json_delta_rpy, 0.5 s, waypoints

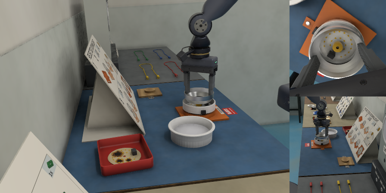R 408 -209 905, 0 0 -100, 52 -86 0, 74. Base. Camera 961 537 1225, -40 -85 -34, -90 44 -5

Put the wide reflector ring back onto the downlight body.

{"arm": {"position": {"x": -0.1, "y": 0.3, "z": -25.1}, "rotation": {"roll": 0.1, "pitch": 0.1, "yaw": -0.1}, "grip": 0.70}, "base": {"forward": 0.1, "left": 0.0, "turn_left": 0.0}}
